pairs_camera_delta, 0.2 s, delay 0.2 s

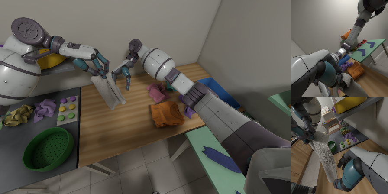R -140 -53 672, 12 99 -3, -97 12 23, 44, tips 21 26 154, 30 90 154, 6 91 155. L -201 -103 519, 35 56 75, -94 26 24, 0, tips 22 -48 153, 31 -67 156, 6 -68 151. Base. Head -7 51. Camera 695, 0 -63 -78

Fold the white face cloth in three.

R: position x=+3 y=+39 z=-2 grip=+1 thumb thumb_x=+0 thumb_y=+0 thumb_z=+0 | L: position x=+0 y=+0 z=+0 rotation rx=+0.0 ry=+0.0 rz=+0.1 thumb thumb_x=+4 thumb_y=-34 thumb_z=-16 index index_x=-4 index_y=+29 index_z=-13 middle middle_x=+0 middle_y=+3 middle_z=-1 | base forward=+0 left=+0 turn_left=+0.0
